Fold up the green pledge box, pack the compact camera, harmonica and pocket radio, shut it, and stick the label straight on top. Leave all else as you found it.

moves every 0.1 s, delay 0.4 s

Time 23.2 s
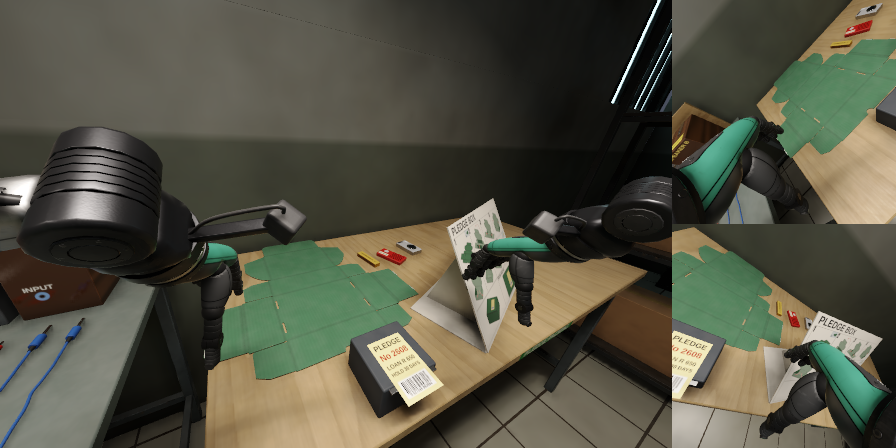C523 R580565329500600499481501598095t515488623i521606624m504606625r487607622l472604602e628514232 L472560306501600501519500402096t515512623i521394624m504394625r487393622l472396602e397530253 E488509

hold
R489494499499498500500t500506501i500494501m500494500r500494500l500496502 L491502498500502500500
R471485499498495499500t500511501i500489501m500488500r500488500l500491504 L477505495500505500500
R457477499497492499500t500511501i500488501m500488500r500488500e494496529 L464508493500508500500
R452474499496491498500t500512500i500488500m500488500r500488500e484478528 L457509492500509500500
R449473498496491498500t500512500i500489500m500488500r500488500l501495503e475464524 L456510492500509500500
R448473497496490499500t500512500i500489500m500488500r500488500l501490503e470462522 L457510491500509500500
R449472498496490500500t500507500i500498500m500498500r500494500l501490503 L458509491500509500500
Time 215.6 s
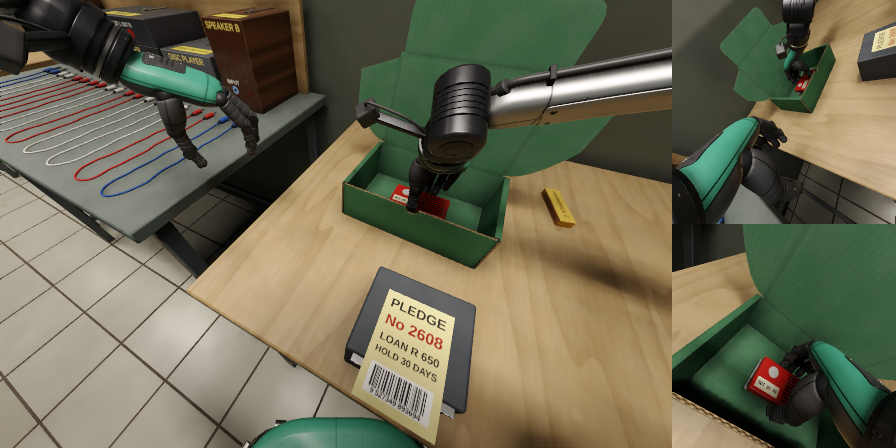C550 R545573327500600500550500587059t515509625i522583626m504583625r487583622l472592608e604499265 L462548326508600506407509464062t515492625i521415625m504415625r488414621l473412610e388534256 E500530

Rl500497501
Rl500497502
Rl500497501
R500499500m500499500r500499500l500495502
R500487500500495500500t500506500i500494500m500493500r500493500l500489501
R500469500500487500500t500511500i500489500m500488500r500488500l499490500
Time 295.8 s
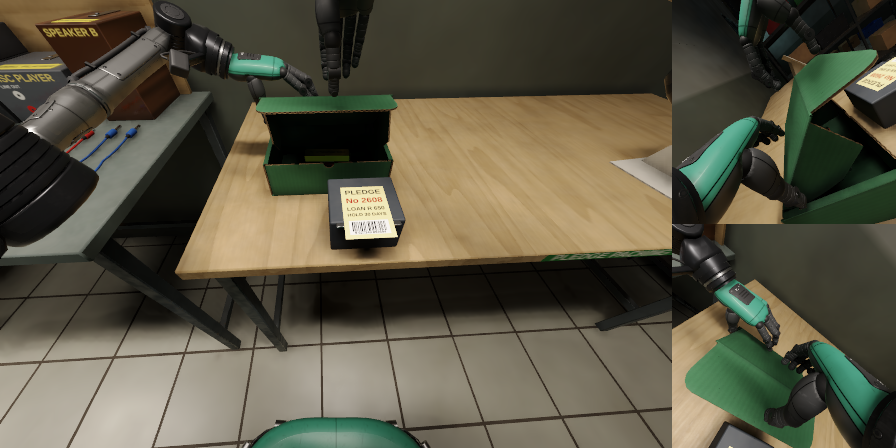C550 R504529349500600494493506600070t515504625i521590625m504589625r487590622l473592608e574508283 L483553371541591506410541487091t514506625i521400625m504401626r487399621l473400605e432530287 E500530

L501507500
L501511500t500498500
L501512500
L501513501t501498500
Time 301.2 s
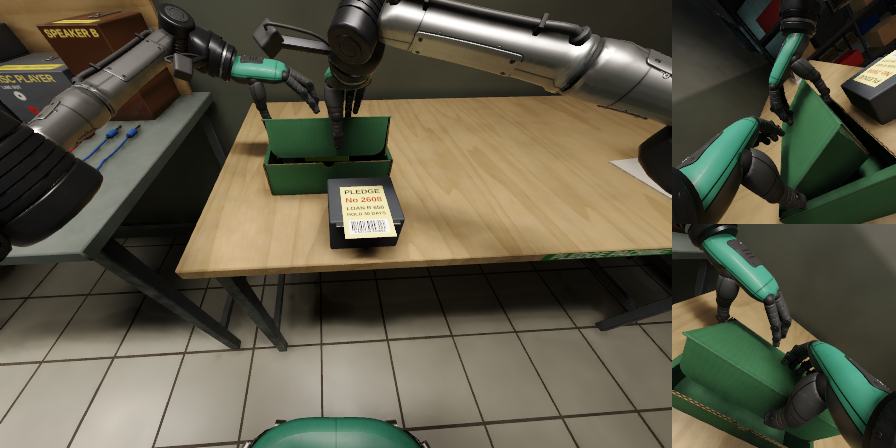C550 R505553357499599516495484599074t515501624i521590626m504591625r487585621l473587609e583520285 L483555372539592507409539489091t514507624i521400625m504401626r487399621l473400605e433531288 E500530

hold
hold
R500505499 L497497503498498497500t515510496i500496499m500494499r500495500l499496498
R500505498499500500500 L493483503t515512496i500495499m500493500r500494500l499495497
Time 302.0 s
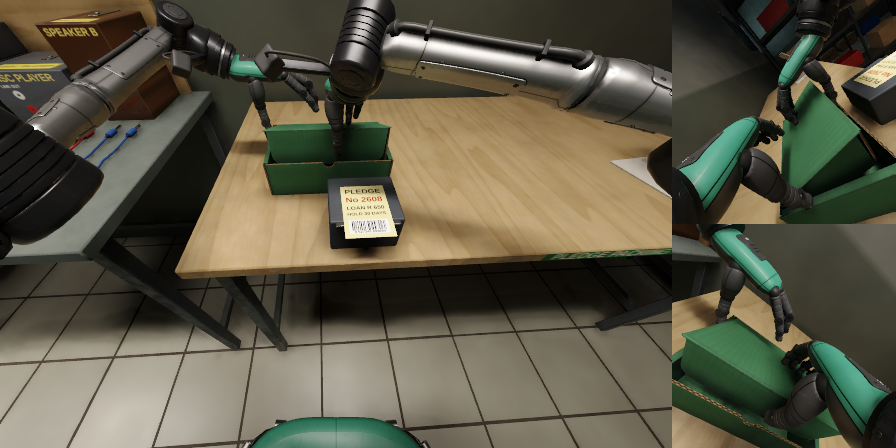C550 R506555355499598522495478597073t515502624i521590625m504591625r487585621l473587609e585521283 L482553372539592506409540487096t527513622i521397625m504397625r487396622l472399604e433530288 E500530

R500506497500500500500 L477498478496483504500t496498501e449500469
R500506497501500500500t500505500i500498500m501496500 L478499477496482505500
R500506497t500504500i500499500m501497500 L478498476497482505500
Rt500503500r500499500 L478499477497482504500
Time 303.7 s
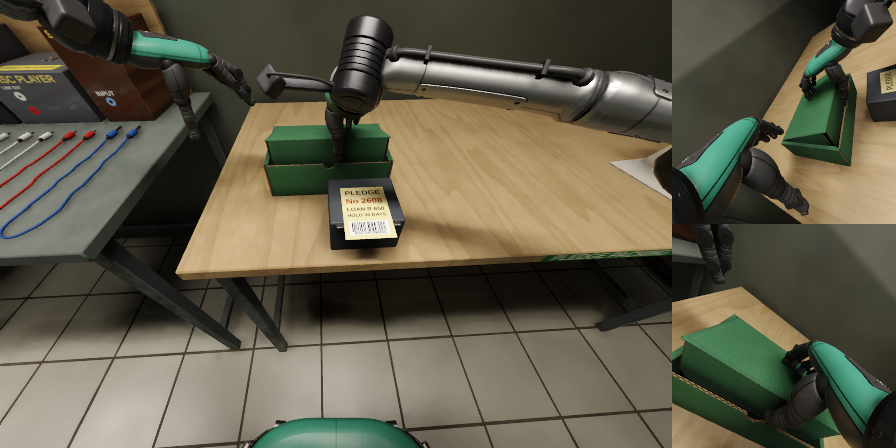C550 R506558354499596526495474596073t514502624i521590625m504592625r487586621l473587609e587522283 L455544350518597515430523433096t515512623i521396625m504394625r487394622l472398604e390527258 E500530

R500501495495500499500t500496500i500503500m500502500r500504500l501501500
R500503495496500500500t500492500i500509500m500507500r500513500l500510496
R500504496496500500500t501489499i500513498m500511501r500515500l500514494
R500505496497500500500i500511497m500511500l499514494
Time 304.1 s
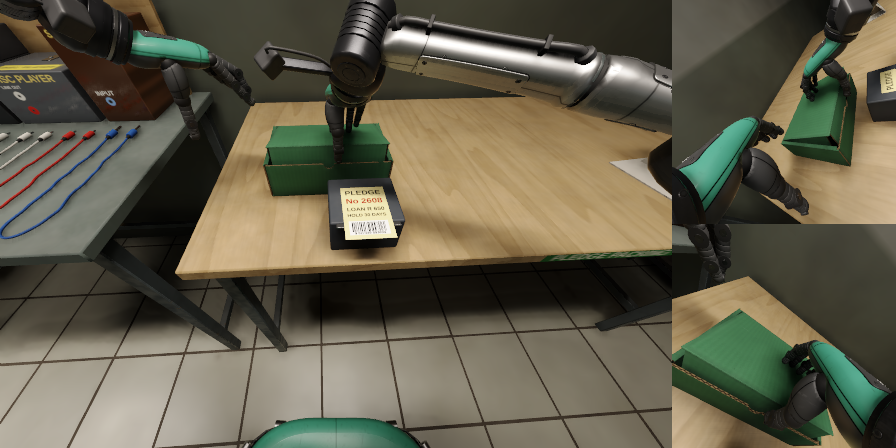C550 R506557352499599512495488599078t514501624i521592625m504595625r487587621l472588609e585521283 L455544350518597514430523433096t515512623i521396625m504394625r487394622l472398604e390527258 E500530

R500504496497500500500i500504499m500508500r500507500
R501505496497500500500m500504500
R501505497497500500500i500498501m500501501
R501506498m500499501
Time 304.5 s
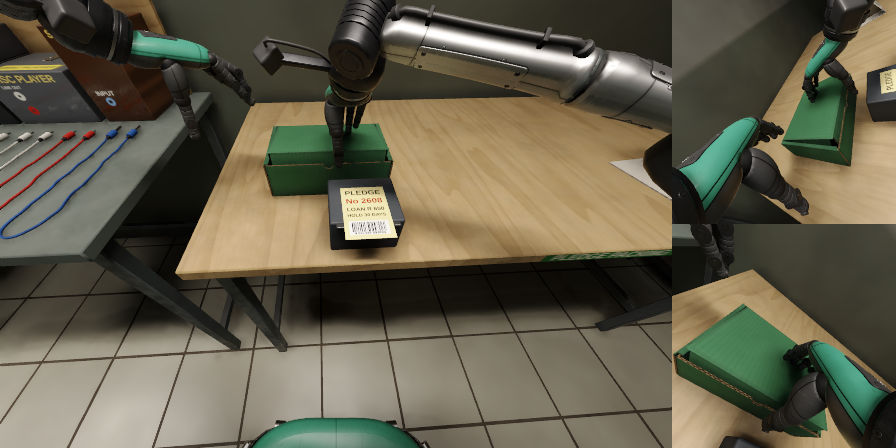C550 R506558350500600506495494600095t514492624i521603625m504603625r487600622l472597606e584521284 L455544350518597515430523433096t515512623i521396625m504394625r487394622l472398604e390527258 E500530

R500506499m500497501
Rm500496501
Rm500494501
Rm500493501
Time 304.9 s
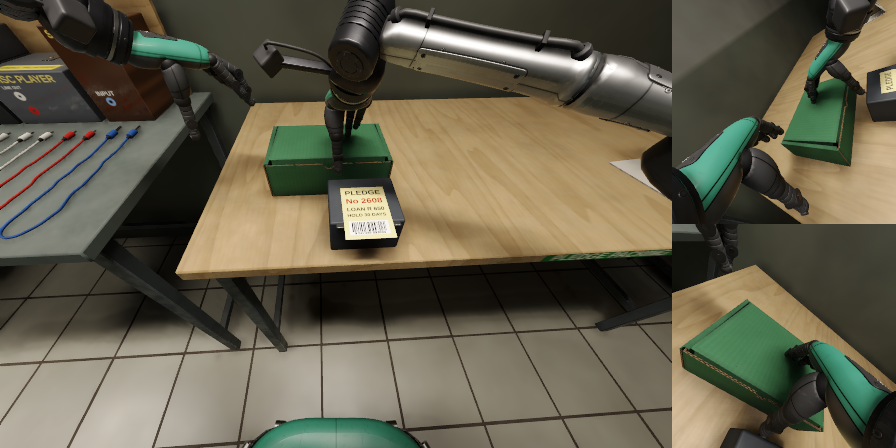C550 R506560348500600503495497600095t515488623i521607624m504612625r487607621l472603603e584521284 L455544350518597514430523433096t515512623i521396625m504394625r487394622l472398604e390527258 E500530

Rm500492501
Rm500493501
R500503499m500493501
R500504499
R500505499m500494501
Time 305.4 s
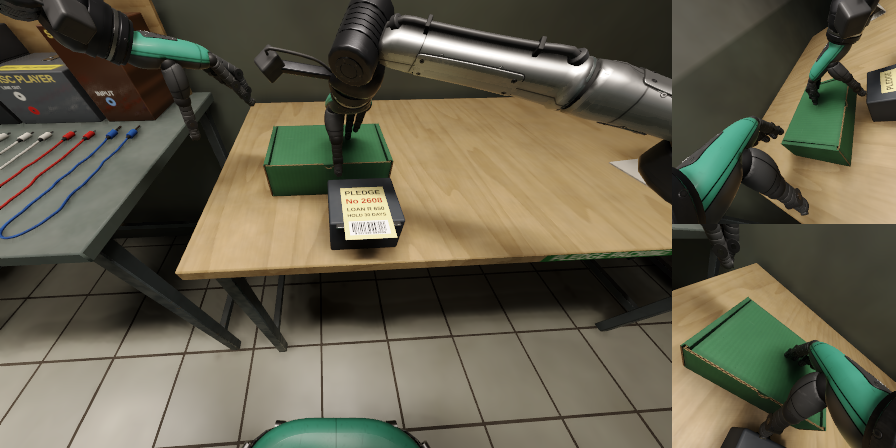C550 R506561348500600503495497600095t515488623i521606624m504611625r487607621l472603603e585522284 L455544350518597514430523433096t515512623i521396625m504394625r487394622l472398604e390527258 E500530

Rm500493501
R501505499
Rm500492502
R500505500
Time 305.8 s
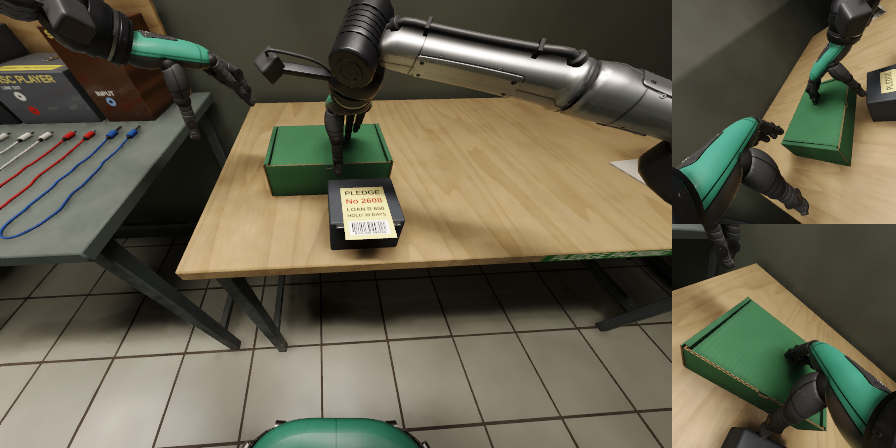C550 R506561348500600503495497600095t515488623i521606624m504608625r487607621l472603603e585522284 L455544350518597515430523433096t515512623i521396625m504394625r487394622l472398604e390527258 E500530

R500505500m499491502
hold
Rm500491502
R500498500500500500500
R501486499503500500500
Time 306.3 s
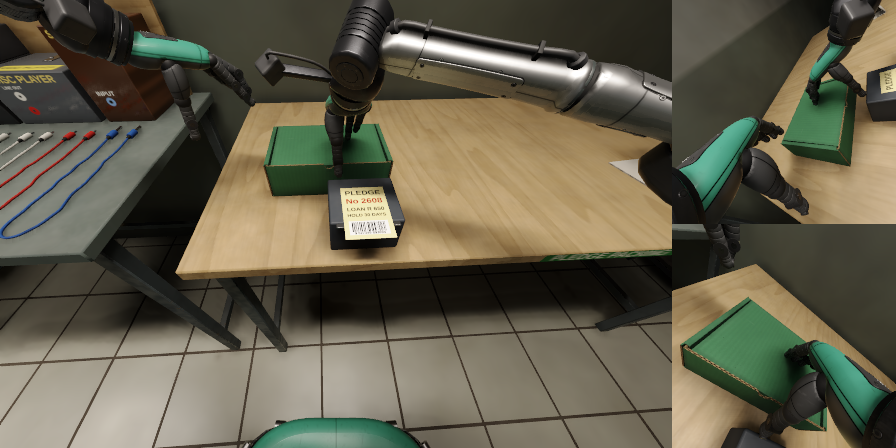C550 R506561348500600504495496600095t515488623i521606624m504608624r487607621l472603603e585522284 L455544350518597515430523433096t515512623i521396625m504394625r487394622l472398604e390527259 E500530

R503473496507500501500m500494502
R511466488511500501500m500504500
R519466481513500501500m500506499
R523472477513500501500m500506498e532490482
R524480476512501501500m500503499
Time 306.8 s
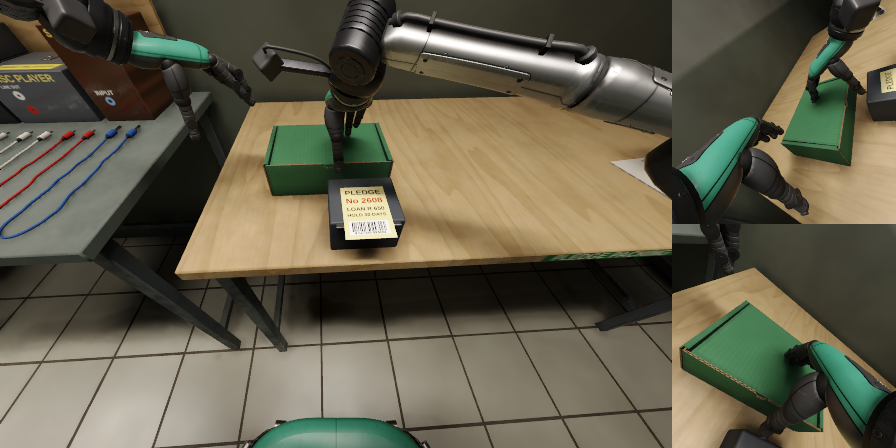C550 R506557348500600508495492600095t515488623i521606624m504600626r487607621l472603603e585521283 L455544350518597514430523433096t515512623i521396625m504394625r487394622l472398604e390527258 E500530

R522486478510501500500
R518489481508500500500
R511493489505500500500
R504498496
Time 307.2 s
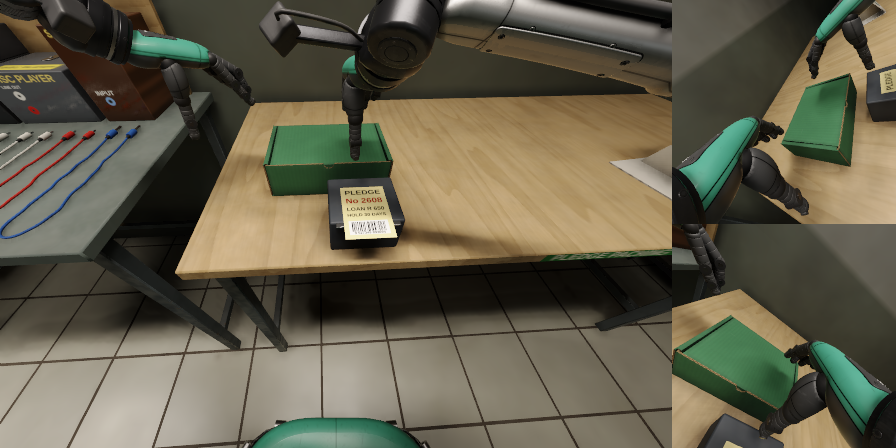C550 R514545341498596526495474596095t515488623i521606624m504605625r487607621l472603603e595517278 L455544350518597514430523433096t515512623i521396625m504394625r487394622l472398604e390527258 E500530

hold
hold
hold
hold
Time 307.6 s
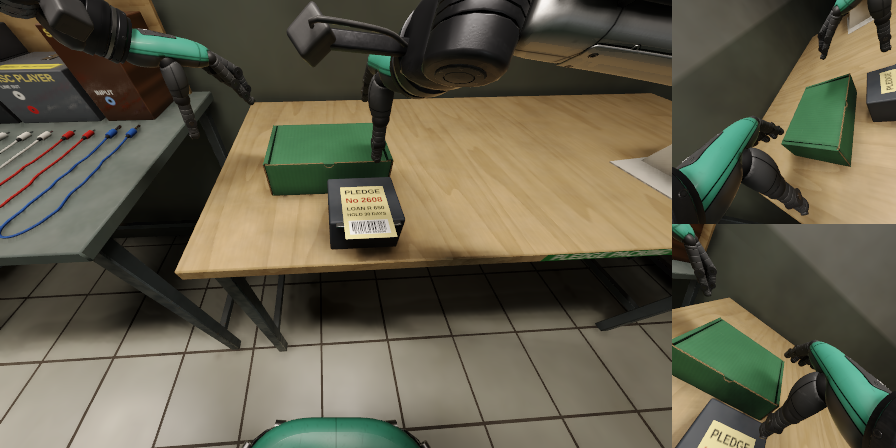C550 R520540335498593537496463593095t515488623i521606624m504606625r487607621l472603603e605517272 L455544350518597515430523433096t515512623i521396625m504394625r487394622l472398604e390527258 E500530

B497499500
B487497500
B474494500
B461490500
B450487501
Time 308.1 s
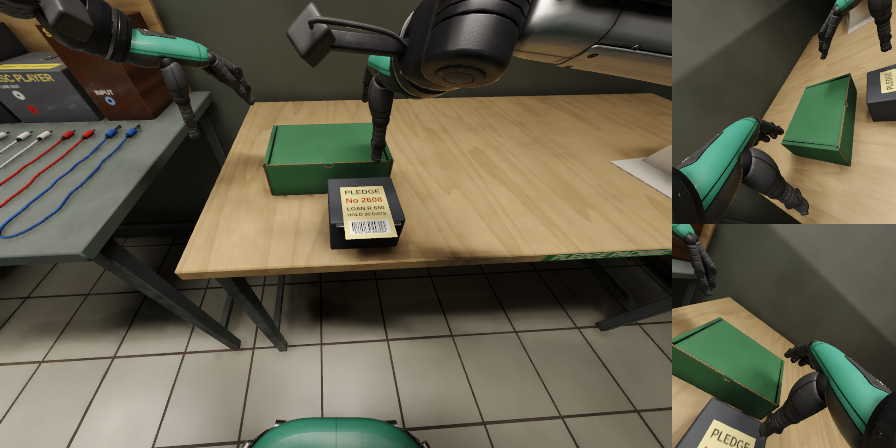C550 R520541335498593536496464593095t515488623i521606624m504606625r487607622l472603603e605517272 L455544350518597514430523433096t515512623i521396625m504394625r487394622l472398604e390527258 E500530

B443486501
B440485500
B440485500
B444486501
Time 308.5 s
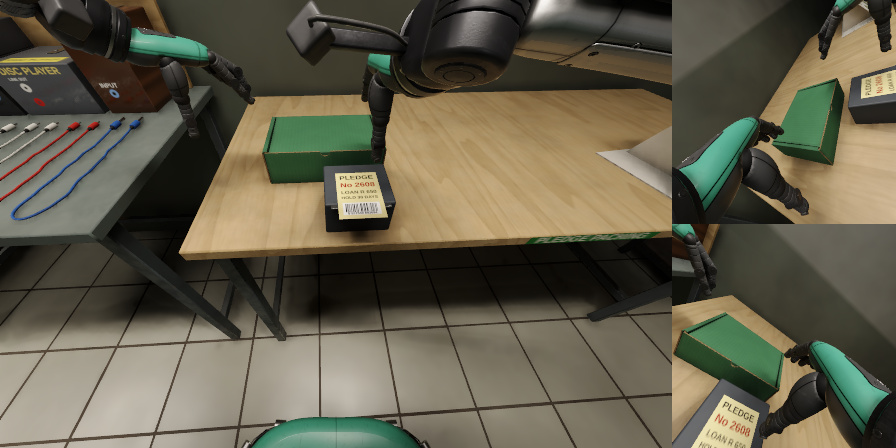C550 R520541334498593536496464593095t515488623i521606624m504606625r487607621l472603603e604517274 L455544350518597514430523433096t515512623i521396625m504394625r487394622l472398604e389527260 E500530

B452488501
B462490500
B475494500
B489497500
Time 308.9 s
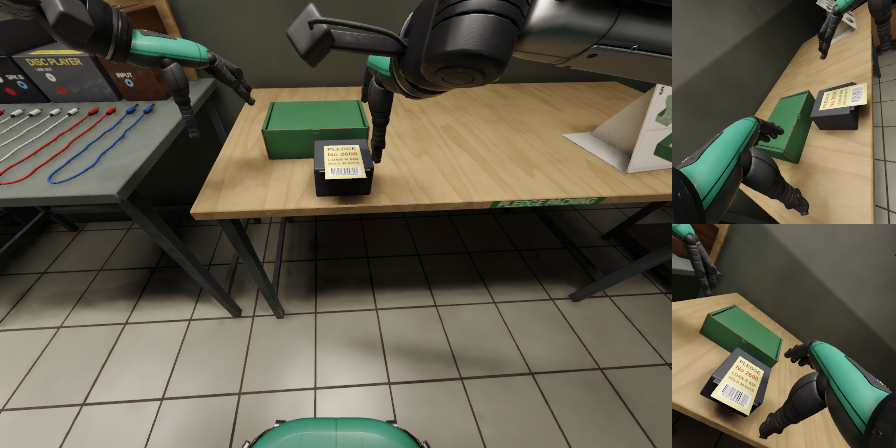C550 R520541335498593536496464593095t515488623i521606624m504606625r487607622l472603603e604517275 L455544350518597514430523433096t515512623i521396625m504394625r487394622l472398604e389527261 E500530

hold
hold
hold
hold
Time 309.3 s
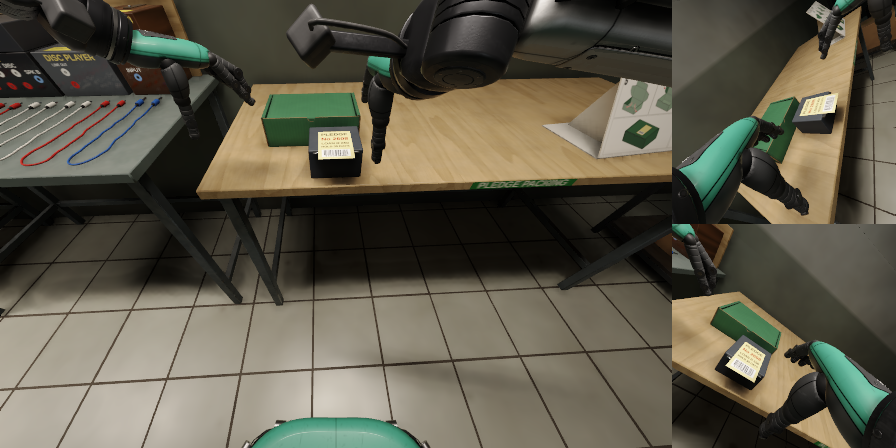C550 R520541335498593537496463593095t515488623i521606624m504606625r487607622l472603603e604517273 L455543350518597515430523433096t515512623i521396625m504394625r487394622l472398604e389527260 E500530

hold
R500500500
hold
hold
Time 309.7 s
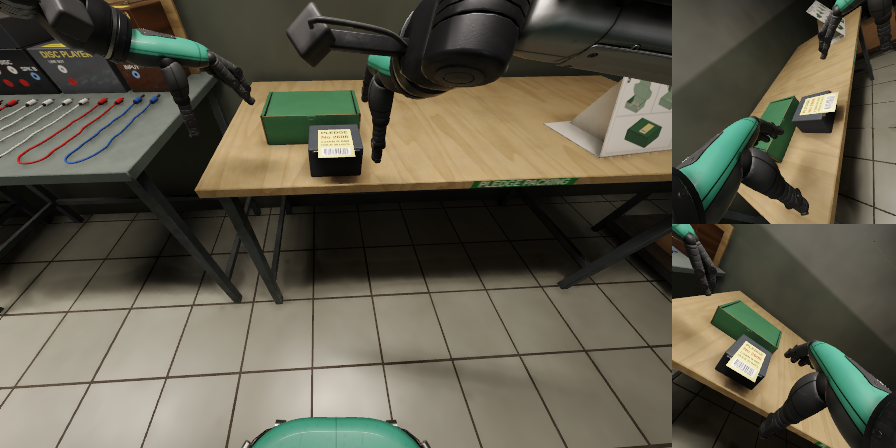C550 R520541335498593536496464593095t515488623i521606624m504606625r487607621l472603603e605517271 L455544350518597514430523433096t515512623i521396625m504394625r487394622l472398604e390527258 E500530

hold
hold
Rr500498500
Ri501500500m501500500r500480501l500493503
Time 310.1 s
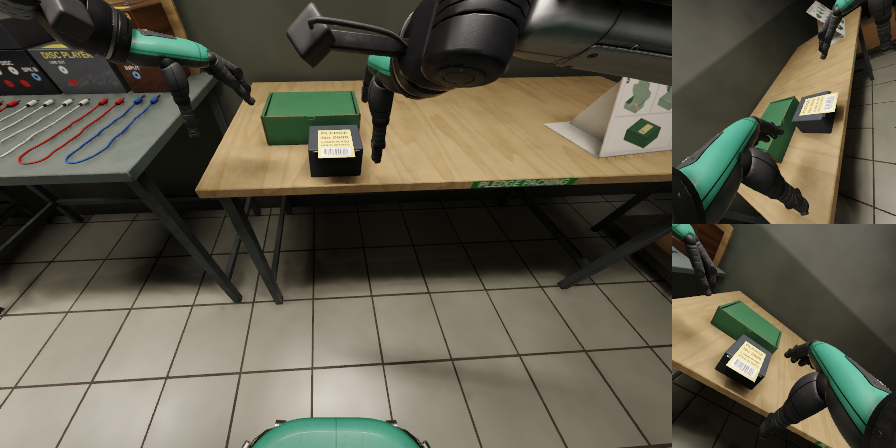C550 R520541334498593536496464593095t515488623i521606624m504606625r487607622l472603603e605517271 L455544350518597514430523433096t515512623i521396625m504394625r487394622l472398604e390527258 E500530

Ri502500500m502500500r501449487l503466505
Ri502500500r503438458l507440485
Ri502500500r503458447l506447459
Rm501500500r502486461l504474453
Rl501496474
Rr500500495
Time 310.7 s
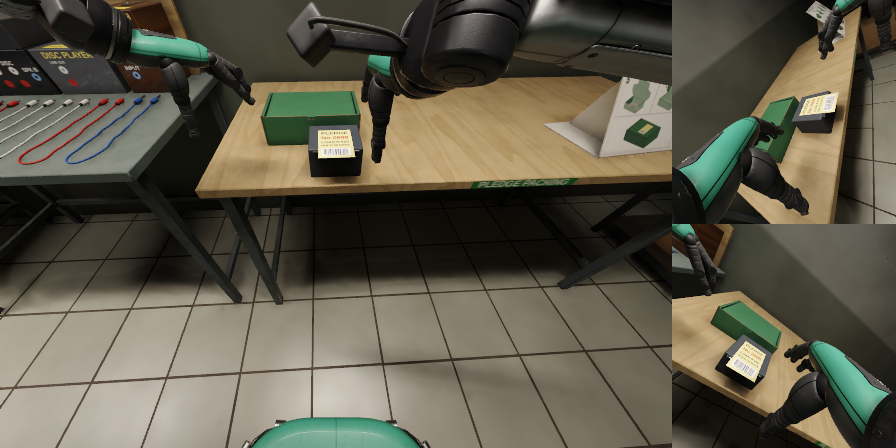C550 R520541335498593536496464593095t515488623i522606624m505606625r487582621l473591608e605517272 L455544350518597514430523433096t515512623i521396625m504394625r487394622l472398604e390527258 E500530

R499500500t500502501i500493501m500497500r500500498l500501496
R495501499503500500500t500508501i500488501m500492500
R491503498506500500500t500511501i500485501m500488500
R488504497507500500500t500512500i500488500m500488500
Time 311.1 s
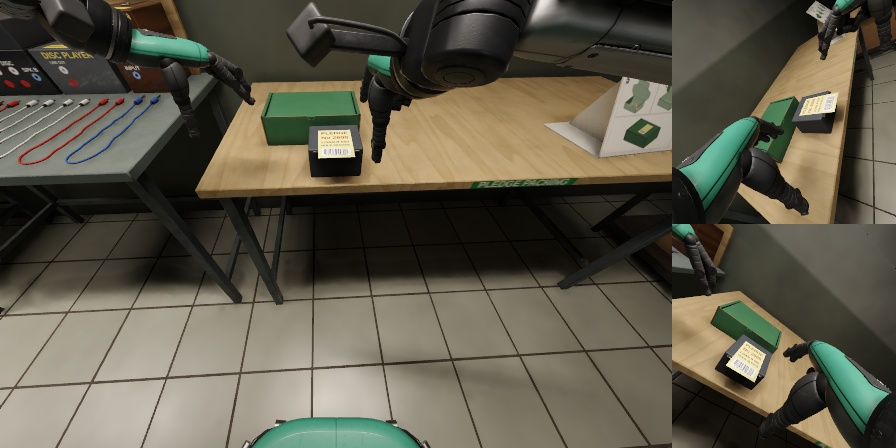C550 R520541335498593536496464593095t515488623i524606624m506606625r490540568l479538563e605517272 L455544350518597514430523433096t515512623i521396625m504394625r487394622l472398604e390527258 E500530

R488504497507500500500t499512500i500488500m500488500
R488504497507500500500t499513500i500489500m500488500
R489505498508500500500t500514500i500488500m500488500
R489505498508500500500t500512500i500488500m500488500
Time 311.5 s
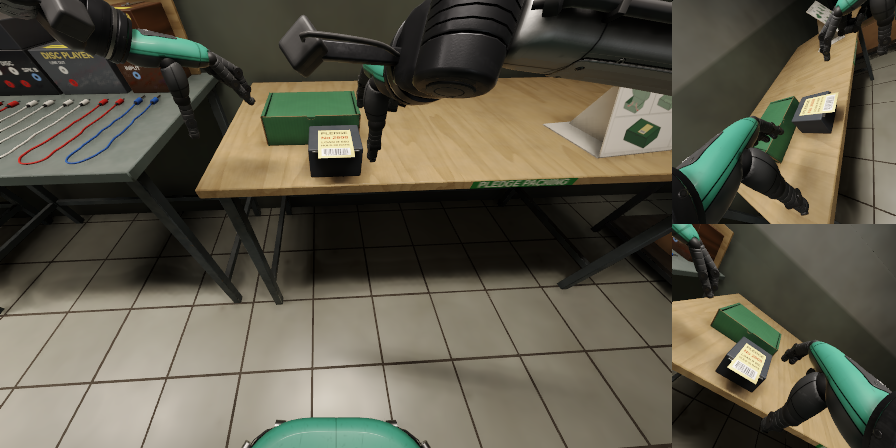C550 R518541334498592540496460592085t516495624i524593625m506598625r490540566l479539559e604517272 L455544350518597514430523433096t515512623i521396625m504394625r487394622l472398604e390527258 E500530

R489506499507500500500t500510500i500495500m500488500
R489507501506501501500t500510500i500495500m500493500
R489509502506500501500t500502500i500497500m500495500e490501506
R491510503505500500500t500503500m500496500e492502505
